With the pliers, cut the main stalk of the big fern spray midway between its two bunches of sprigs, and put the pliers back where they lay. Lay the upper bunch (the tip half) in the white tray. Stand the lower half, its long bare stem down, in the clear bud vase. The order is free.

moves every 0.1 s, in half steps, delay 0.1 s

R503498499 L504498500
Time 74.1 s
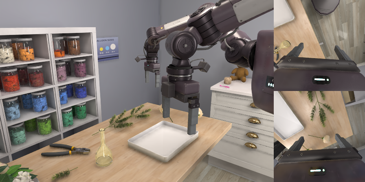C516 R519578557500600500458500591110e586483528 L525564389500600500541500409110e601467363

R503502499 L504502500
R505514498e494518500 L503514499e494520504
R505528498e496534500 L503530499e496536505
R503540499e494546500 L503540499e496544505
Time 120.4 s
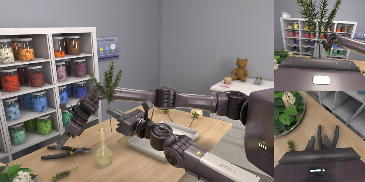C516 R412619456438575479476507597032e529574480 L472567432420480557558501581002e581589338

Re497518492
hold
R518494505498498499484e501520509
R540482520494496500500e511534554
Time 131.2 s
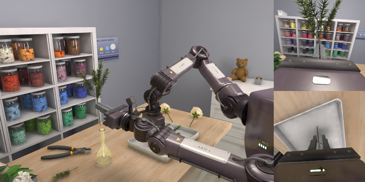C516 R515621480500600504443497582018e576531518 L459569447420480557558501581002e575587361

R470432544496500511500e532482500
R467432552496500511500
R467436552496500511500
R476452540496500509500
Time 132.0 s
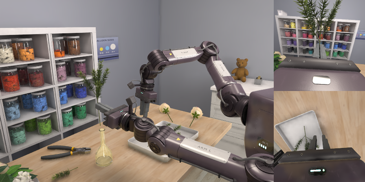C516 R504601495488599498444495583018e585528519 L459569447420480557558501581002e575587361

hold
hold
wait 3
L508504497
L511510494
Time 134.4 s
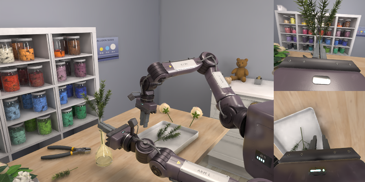C516 R504615495488599498444495583018e585542519 L460589446420480557558501581002e576604360

hold
hold
R503500499
L503498499500500500540
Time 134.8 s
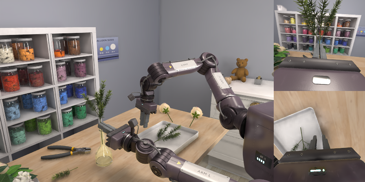C516 R504615495488599498444495583018e585542519 L460589446420480557558501581002e576604360

L503498499500500500540
L504496500500500500540
L505496498500500500540
L505498498500500500540
L503498497500500500530
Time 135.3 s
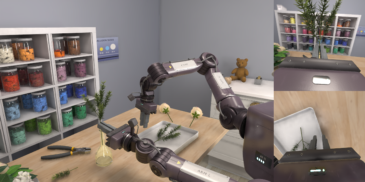C516 R504615495488599498444495583018e585542519 L460588446420480557558501581020e576604359

L503498499
hold
hold
hold
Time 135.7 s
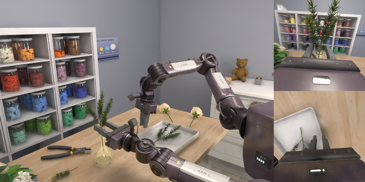C516 R504615495488599498444495583018e585542519 L460588446420480557558501581043e576604360

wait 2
L505512498
L505526498
L512532492
L523528485
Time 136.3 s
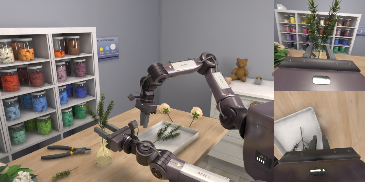C516 R504615495488599498444495583018e585542519 L460592446420480557558501581043e576607359

L538516474
L552504464499500497500
L567500455495500492500
L573500451492500488500
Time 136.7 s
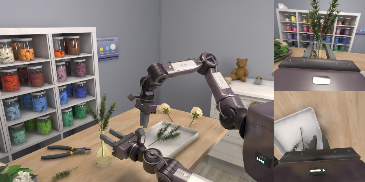C516 R504615495488599498444495583018e585542519 L469596440420482557558501582043e580609343

L561500459493500491500
L541500473496500494500
L520498486
L508498497498502499500
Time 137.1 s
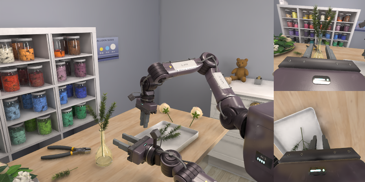C516 R504615494488599498444495583018e585542519 L480596432419490557557501582043e584609332

hold
hold
R500486504499500504540 L510494491500500500537
R496472511497500507540 L520490482
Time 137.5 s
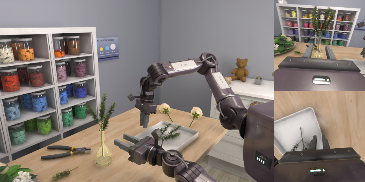C516 R504615495488599498444495583018e585542519 L480597432419490558558501581043e584608331

R489454522495500513540 L534486472
R487440529494500517540 L544484463
R483432534493500519540 L548482459
R483436532494500517527 L546482460
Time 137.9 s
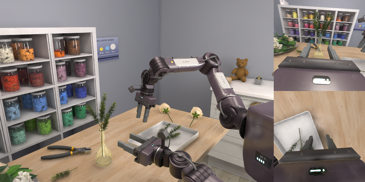C516 R501604500478597494444492583060e592542521 L488594425419490558558501581073e590608321

R486450525495500513500 L534486468
R492468516496500509500 L523492479
R497484507 L512496492
L505498498
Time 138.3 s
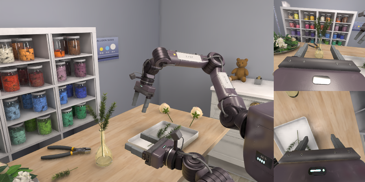C516 R498595505469595490445491583079e594542521 L494591419419490558558501581080e594607316

hold
hold
hold
hold
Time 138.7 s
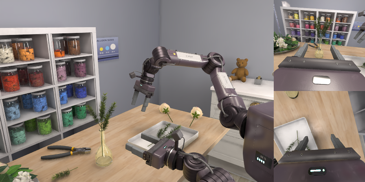C516 R498595505469595490445491583079e594542521 L494591419419490558558501581080e594607316

hold
hold
hold
hold
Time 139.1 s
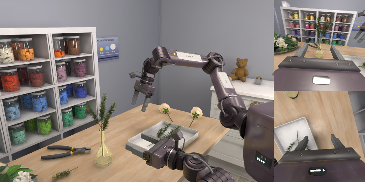C516 R498595505469595490445491583079e594542521 L494591419419490558558501581080e594607316

done
